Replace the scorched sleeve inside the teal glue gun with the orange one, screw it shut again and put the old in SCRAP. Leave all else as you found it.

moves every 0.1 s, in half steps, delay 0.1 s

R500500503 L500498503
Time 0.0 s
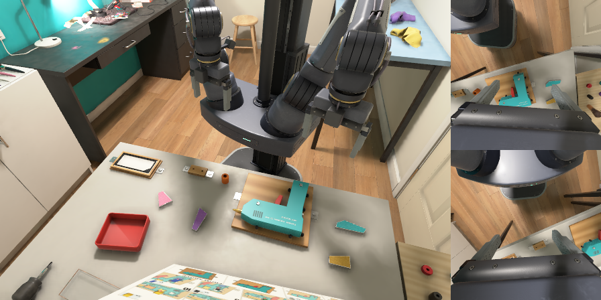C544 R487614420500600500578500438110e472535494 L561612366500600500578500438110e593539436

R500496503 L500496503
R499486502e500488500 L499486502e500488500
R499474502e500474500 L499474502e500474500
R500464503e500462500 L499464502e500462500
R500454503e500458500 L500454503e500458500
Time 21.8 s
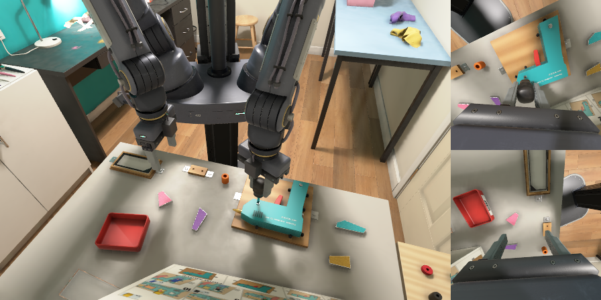C544 R458621369500600500530500595080e426501405 L518631347501600496571497429031e542512393

L499504504500376500500
L499504502500376500500e435502508
L499504502500376500500
L499504502500378500500
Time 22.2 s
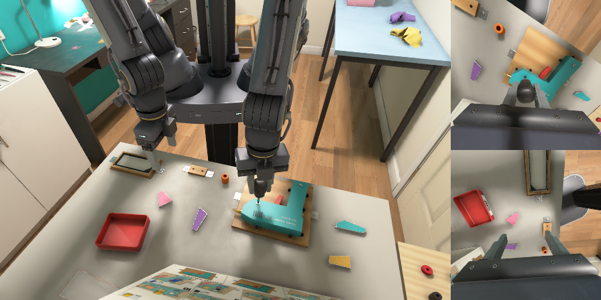C544 R458621369500600500530500595080e426501405 L518631347503600499598497521031e530511395

L499504502497376500500
L499504502498378499500
L499504502500376500500
L500504500500378500500
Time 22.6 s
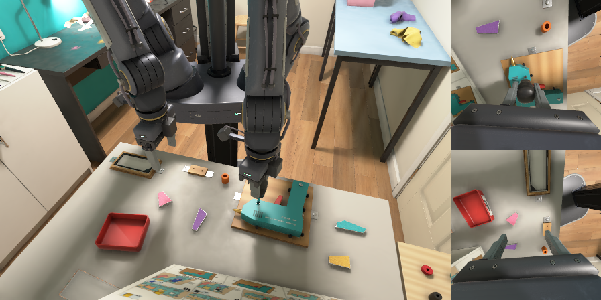C544 R458621369500600500530500595080e426501405 L518631347504600502546497589031e519513397

L500504500498378499500
L502504501498374499500
L502504501498374499500
L502504501500376500500
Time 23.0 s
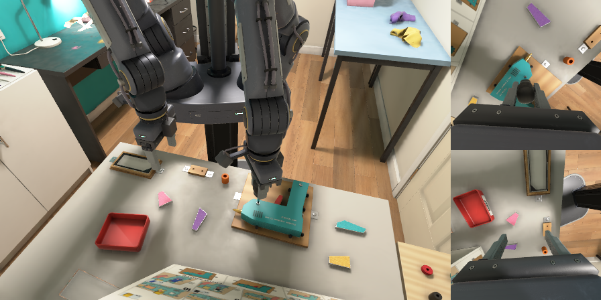C544 R458621369500600500530500595080e426501405 L518631347501600503461497592031e510516399

L502504501500376500500
L502504501500378500500
L502504501500386500500
L502504501500426500500
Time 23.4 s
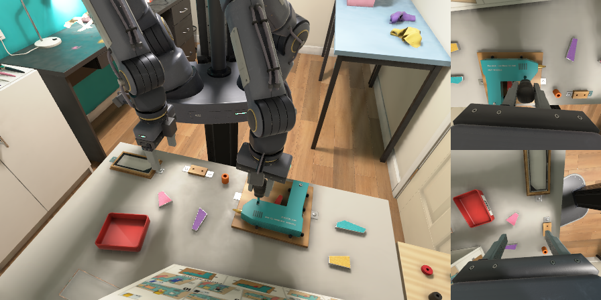C544 R458621369500600500530500595080e426501405 L518631347498600503405497530031e502520400

hold
L500504503
hold
L500502503
L500496503
L500488503500506500500
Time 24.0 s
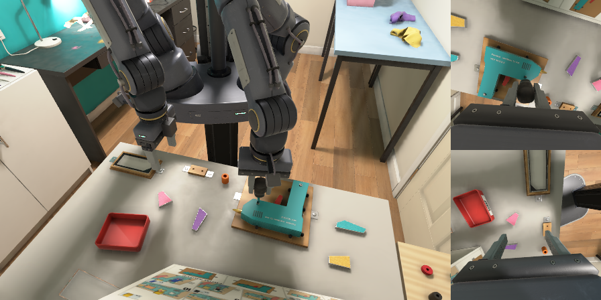C544 R458621369500600500530500595080e426501405 L518631347497600502400497507031e499521401

L500486503500548500500
L500490503498594499500
R502498501 L500494503500620500500e532482495
L500496503500622500500
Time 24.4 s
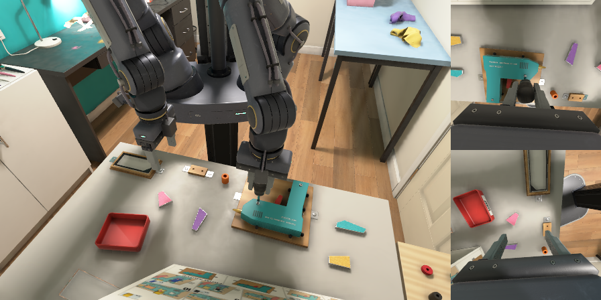C544 R458621369500600500530500595080e426501405 L518630347499600503409498540031e502519402

L500496503500624500500
L499496504500624500500
L499496504500624500500
L502496504500624500500
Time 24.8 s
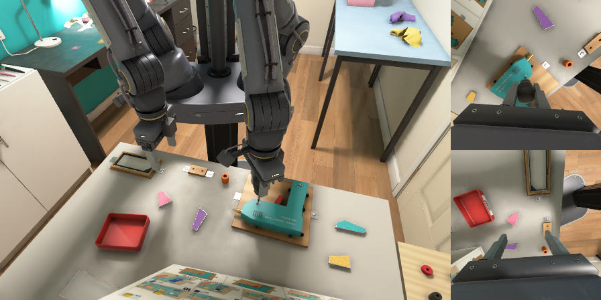C544 R458621368500600500530500595080e426501406 L518629347502600503474498597031e510515400

L502496504500624500500
L503496502500622500500
L502496504500622500500
L503496502500622500500
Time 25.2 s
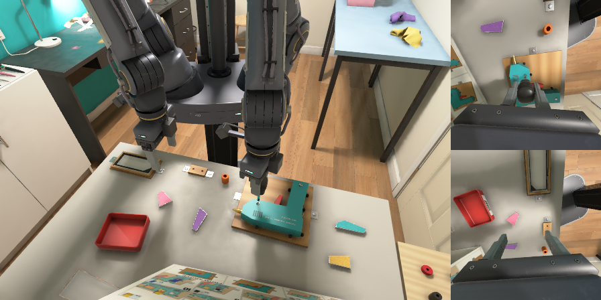C544 R458621368500600500530500595080e426501406 L518629347504600500560497580031e520511399

L503496502500626500500
L502496501500622500500
L502494501500626500500
L502496501500624500500
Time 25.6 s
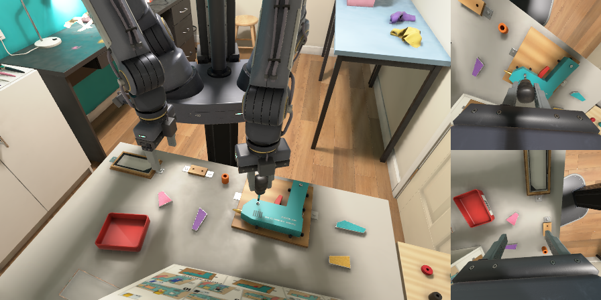C544 R458621368500600500530500595080e426501406 L518628347503600497600497504031e532509397

L502496501500622500500
L502496501500626500500
L502496501498624499500
L502496501498624499500
